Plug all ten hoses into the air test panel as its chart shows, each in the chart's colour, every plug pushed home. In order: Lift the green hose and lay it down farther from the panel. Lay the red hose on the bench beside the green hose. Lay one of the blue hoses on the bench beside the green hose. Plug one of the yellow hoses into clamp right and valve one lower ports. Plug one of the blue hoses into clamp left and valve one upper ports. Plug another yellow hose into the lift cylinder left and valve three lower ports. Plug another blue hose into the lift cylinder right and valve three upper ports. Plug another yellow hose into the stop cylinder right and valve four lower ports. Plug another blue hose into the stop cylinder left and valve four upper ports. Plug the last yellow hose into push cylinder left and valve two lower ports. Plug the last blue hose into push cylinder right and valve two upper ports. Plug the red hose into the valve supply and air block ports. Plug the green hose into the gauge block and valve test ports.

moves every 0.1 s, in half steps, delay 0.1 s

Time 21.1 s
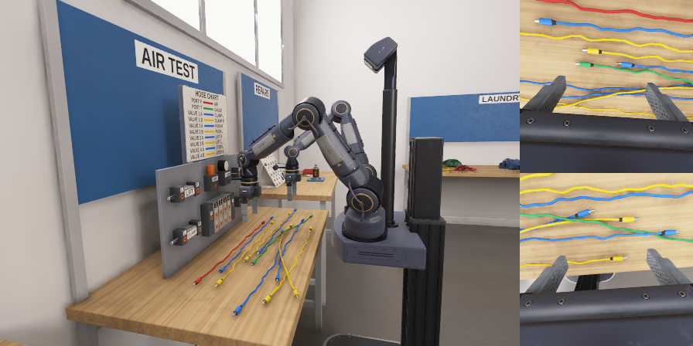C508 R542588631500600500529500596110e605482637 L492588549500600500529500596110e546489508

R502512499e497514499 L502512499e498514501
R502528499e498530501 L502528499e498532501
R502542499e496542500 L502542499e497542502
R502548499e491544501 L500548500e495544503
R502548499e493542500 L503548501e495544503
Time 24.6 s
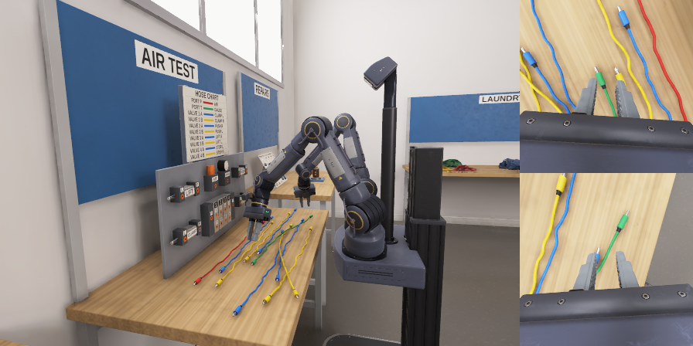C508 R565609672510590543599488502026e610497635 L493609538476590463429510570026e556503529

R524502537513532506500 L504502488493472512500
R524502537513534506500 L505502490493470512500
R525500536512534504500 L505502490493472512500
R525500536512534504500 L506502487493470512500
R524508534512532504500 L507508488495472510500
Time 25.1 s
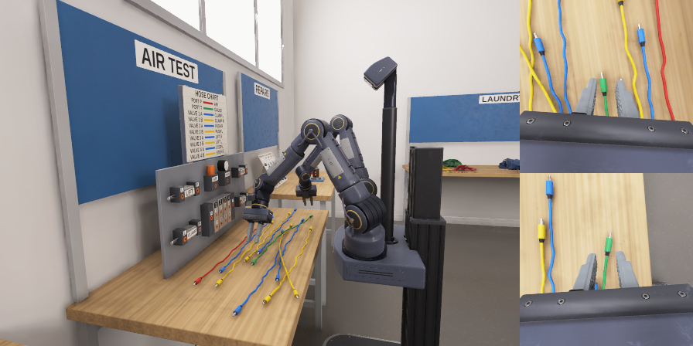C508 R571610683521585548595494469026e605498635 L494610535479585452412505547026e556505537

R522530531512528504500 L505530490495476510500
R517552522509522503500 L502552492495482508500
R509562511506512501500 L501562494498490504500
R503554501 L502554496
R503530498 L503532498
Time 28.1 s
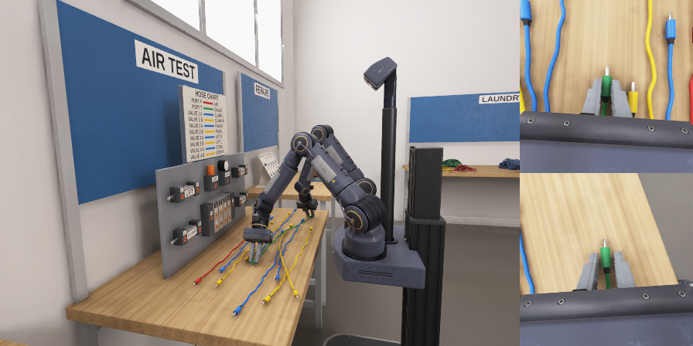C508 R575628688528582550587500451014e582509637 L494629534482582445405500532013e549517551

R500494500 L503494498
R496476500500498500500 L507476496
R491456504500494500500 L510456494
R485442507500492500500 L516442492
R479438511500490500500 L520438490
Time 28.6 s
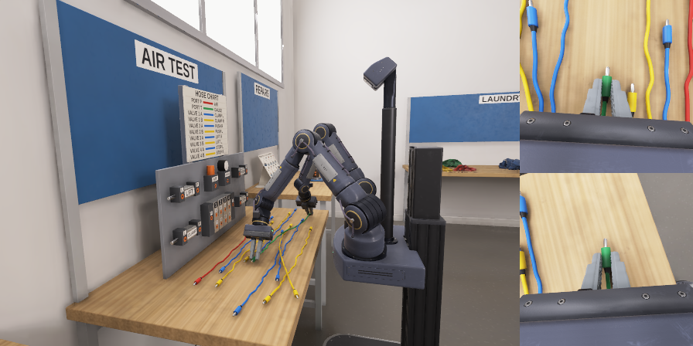C508 R573624689527582551588500453012e586506637 L495624533482582446405500532012e551514549

R471434514500488500500 L526436488500502500500
R468438516500486500500 L531440485
R468446516501488502500 L529446486498502501500
R475458513503490501500 L523458488
R485474507 L513476491
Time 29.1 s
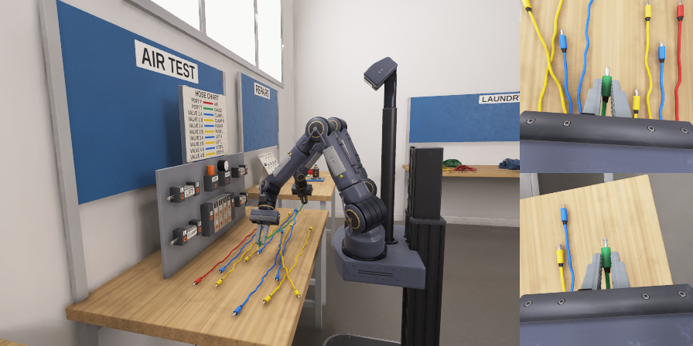C508 R566608693521582553593500463012e599500636 L502608530481582446406500534012e562503539

R496490500500498500500
hold
hold
R503498501
hold
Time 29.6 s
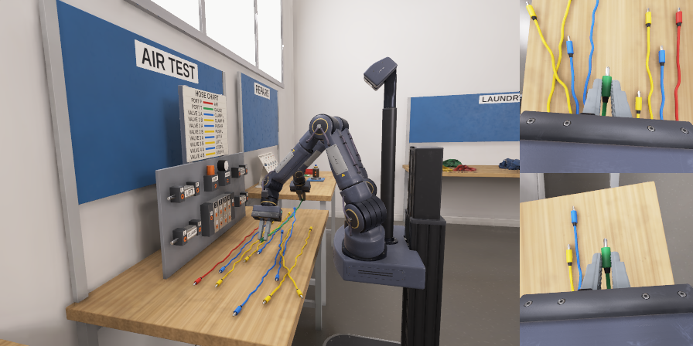C508 R564605694519582554594500466012e600500636 L504605530481582446406500534012e564501537

R502498499
hold
hold
hold
hold
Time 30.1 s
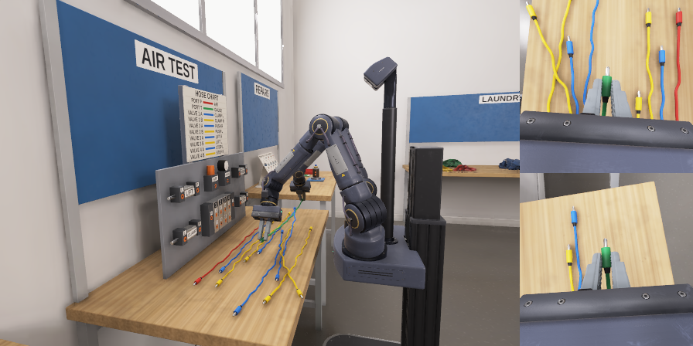C508 R564605694519582554594500466012e600500636 L504605530481582446406500534012e564501537

R492504503498494501500 L523484492498496501500
R484508505494488502500 L546470487494490502500
R482510505494486502500 L558464487492486503500e534482478
R479512504492486503500 L560464485491486501500
R477514505492486503500 L561464487491486501500
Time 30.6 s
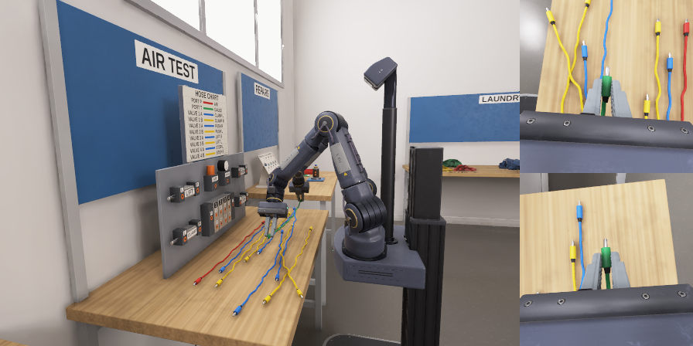C508 R561606695515584552596500472012e599501637 L512600528483579442404500528012e570498534

R479512504492486503500 L562464489491486501500
R478512502492486503500 L563462491491484501500
R478512502492486503500 L561462492491484501500
R479512501492488503500 L557466492491486501500
R484508501494490502500 L548472493494490502500
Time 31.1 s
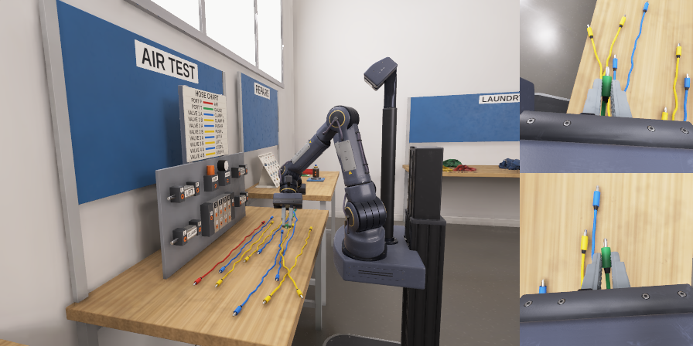C508 R554611696507588547599500485012e597503640 L528590525490574434401500515012e579494527

R490504499 L530482495496494500500
R497500499500498500500
R500498500500498500500
hold
hold
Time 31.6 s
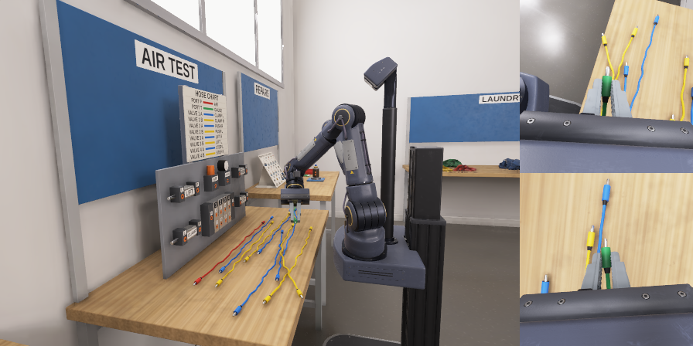C508 R552612696504590544600500490012e597504642 L534586524493572431400500510012e582493524

hold
L501496497
R502494496496500500500 L503472501496500500500
R504488495493500500500 L505446504493500500500
R505486497491500501500 L506432506491500501500
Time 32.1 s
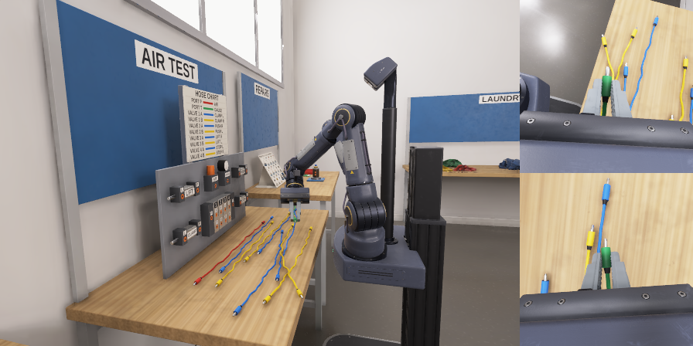C508 R552612696504590543600500491012e597503642 L534584525493571430400500510012e583493523

R505488497491500501500 L506426506489500502500
R507486496489500502500 L507422507487498501500
R506486494488500500500 L507422507487498501500
R504486495488500500500 L506424510488500500500
R506486494491500501500 L506426510488500500500
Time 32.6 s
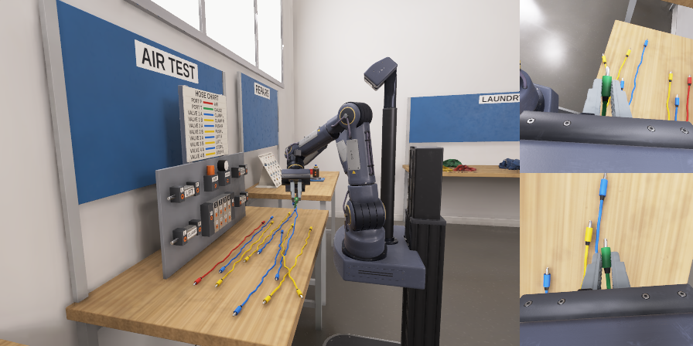C508 R553608695503594534600500491012e602503643 L536564527493564424400500509012e587492519

R505484492489500502500 L508424512488500500500
R505486492489500502500 L508426512488500500500e517500515
R505486492491500501500 L505432511488500500500e534502535
R503488493493500500500 L504444509491500501500e549506550
R502492496 L505468504494500502500e534506535
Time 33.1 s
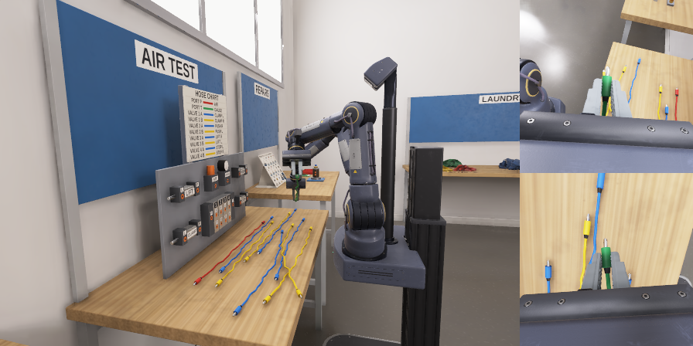C508 R554605694502597524600501490012e606502644 L537542531493556418400500509012e594492524

R502496499498500501500 Le513502513
R501498497
hold
L501500497
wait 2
R512504500503502498500 L497530495504502500500e512502511
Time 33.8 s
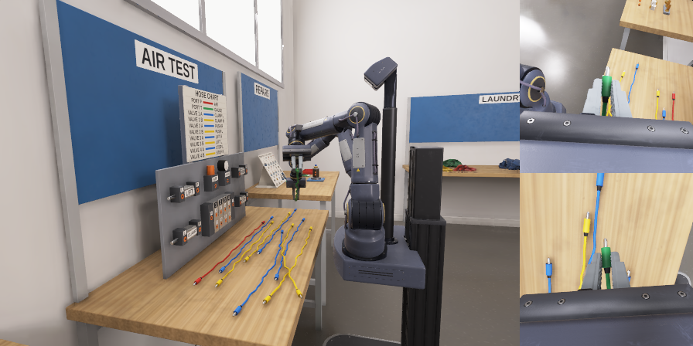C508 R554604694501597523600501490012e606502644 L538540532492554416400500509012e596493526

R523510499509506496500 L493562493511506498500e512504516
R531514499513506499500 L493584493513506499500
R533514500513506499500 L490596492515508497500
R533514500515508497500 L488602493515508497500
R533514500514508496500 L488602493518508498500
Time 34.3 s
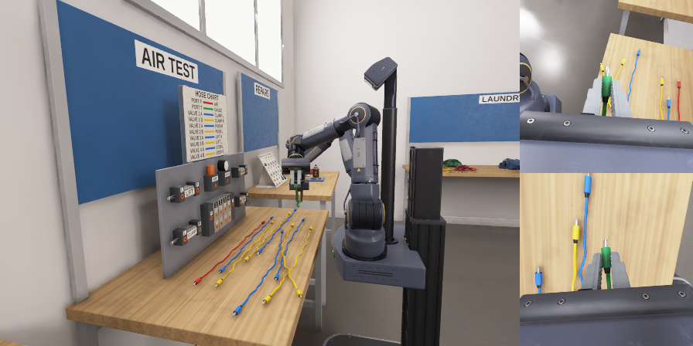C508 R560608694505595532599500485012e607501642 L535560531489562422401501515012e596494530

R533516500514508496500 L490602492518508498500
R536516501515508497500 L490600492517508496500
R536514501515506497500 L490598495517508496500
R533514500515506497500 L490598495516508499500
R533514500514508496500 L488598493516508499500
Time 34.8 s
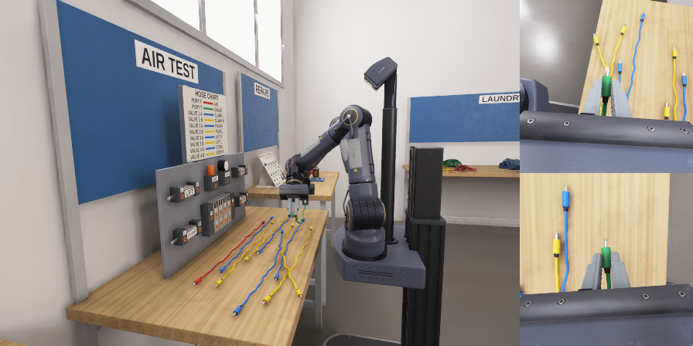C508 R569612695510590543598499479012e606500641 L532585529487572431402501521012e591495535

R535516499514508496500 L488600493517508496500
R535518499514508496500 L490600495517508496500
R532522501513506499500 L491596494515508497500
R523536502509504499500e459516507 L494586494512506500500
R514548500506504498500 L497580495
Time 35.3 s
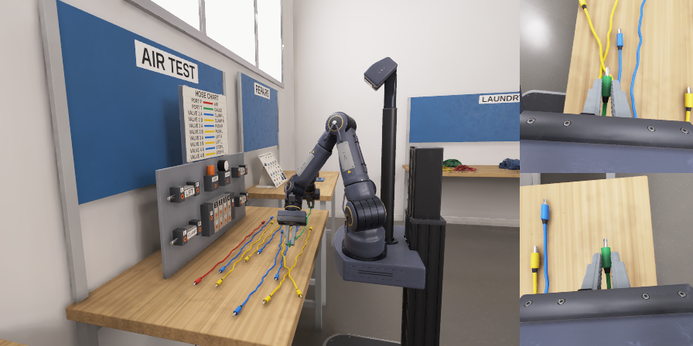C508 R577617695516583553596499473012e600501639 L529612528484580442404501528012e580501547

R507548500 L500560496
R503540498 L501544497
R503522498 L501522497
L501508497
R502498499
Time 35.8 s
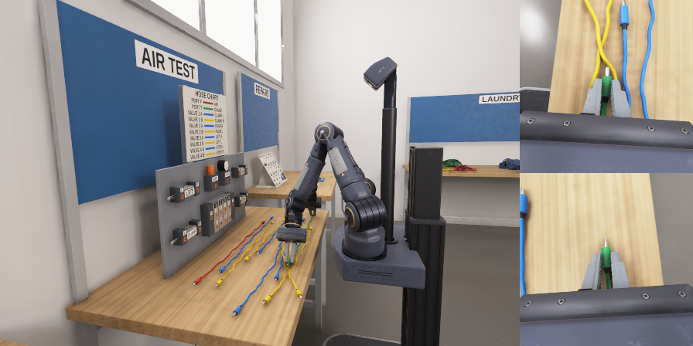C508 R579628695517582555596499471012e588507641 L528628528483582445404500529012e573510559

hold
hold
hold
hold
R502498499500500500514 L501498497502500499514
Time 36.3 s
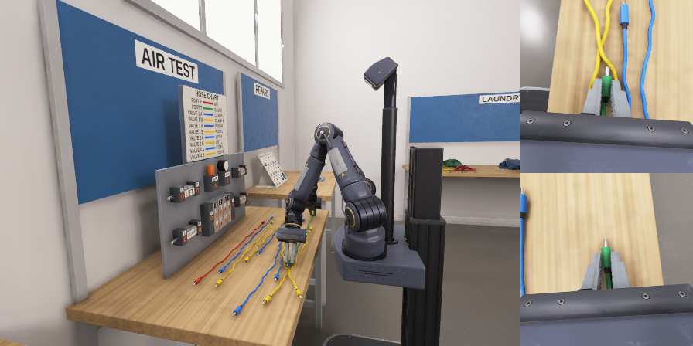C508 R579628695517582555596499471012e588507641 L528628528483582445404500529012e573510559

hold
hold
hold
hold
L502500499
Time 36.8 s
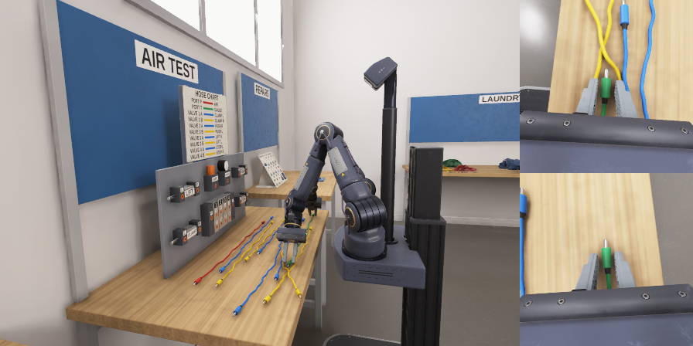C508 R579628696517582555596499471026e588507641 L528628527484582445404500529026e573509558

R501496497 L502498499
R495474496 L498476497
R490446495 L490448495
R468434483 L464438485
R441440471 L435444473
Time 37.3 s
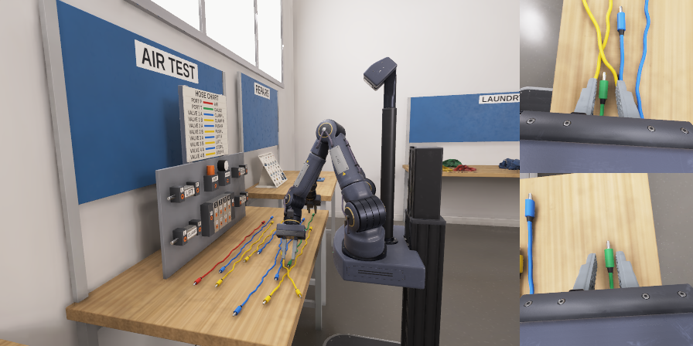C508 R578623695517582555596499471026e593504640 L527622527484582446404500529026e575505553

R422450464 L415456464498502501500
R420462464500502500500 L410466463
R417472463 L407476462e446506471
R413480461 L404482462500502500500e441512474
R413488461 L404490462
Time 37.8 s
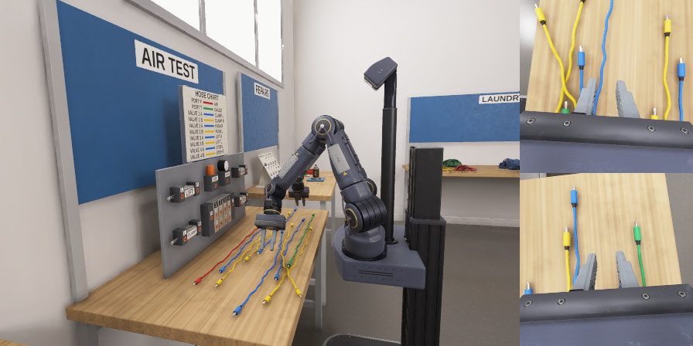C508 R558611687518582554595499470026e594502635 L505611519483582445405500530026e565503543

R413494461500502500500 L404496462
R416498461 L407498462
R413498461501502502500 L404498462501502502500
R413498461 L405500463501504502500
R415500460 L405500463
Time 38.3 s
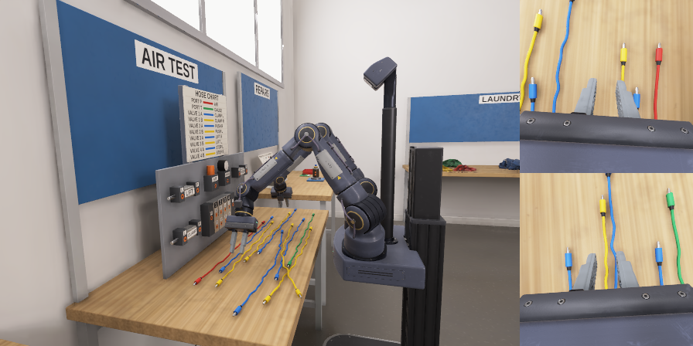C508 R533609676519582554595499468026e579508631 L478610509483582446405501531026e548511538

R413500461500500500500 L405498463
R415502464 L405502463
R426520467 L417520468499502503500
R442544473501502502500 L434546476
R467560486 L463558486
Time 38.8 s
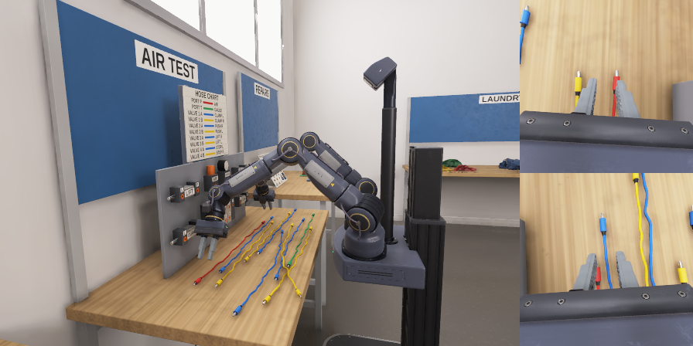C508 R510611666519582554595499468026e564519625 L452612500482582446405500532026e531524533

R490558495 L489558498500502500500
R503538501e484524508 L503538501
R503514501 L503514501
hold
L503498501
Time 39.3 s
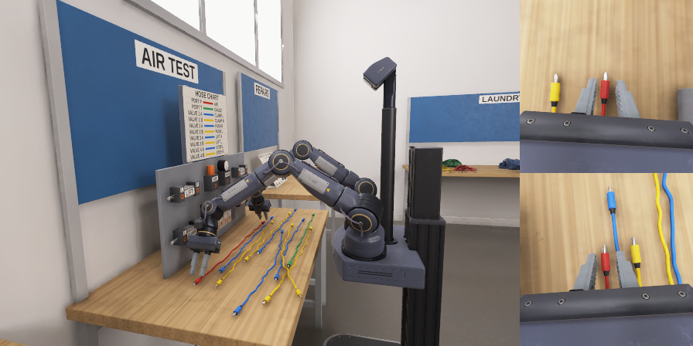C508 R506623665519582554594500467026e556527624 L447623498481582446406500533026e524533533

hold
hold
R504498502
L504496502
hold
hold
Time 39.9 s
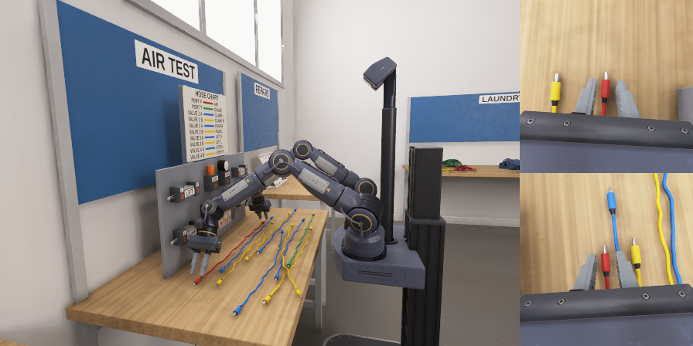C508 R506623665519582554594500467026e557527624 L447623498481582446406500533026e525533533

hold
R496506498500500500494 L502508499
R492512495 L502516499
R492514495 L501516502
R499512498 L501512502
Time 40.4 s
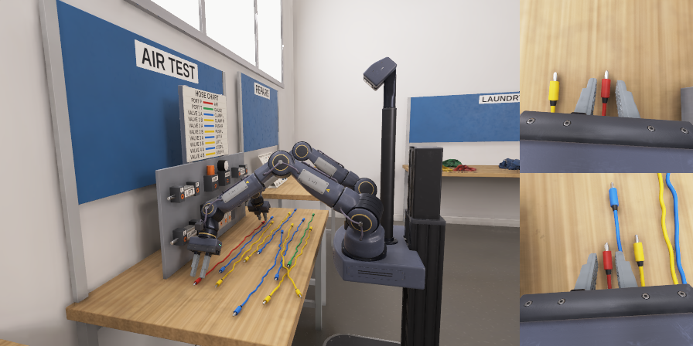C508 R504625664519582554594500467020e555528624 L447626498481582446406500533026e524534533

R503506501 L502506499
R503504501 L503502498
hold
R500500500 L503500501
R500502500 L501504502
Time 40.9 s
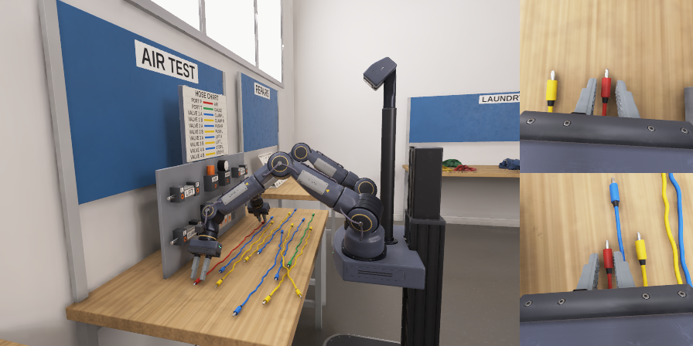C508 R504627664519582554594500467020e554530624 L447627498481582446406500533026e524535533

R502508499 L503508501
R503508501 L502506499
R503504501 L502504499
hold
hold
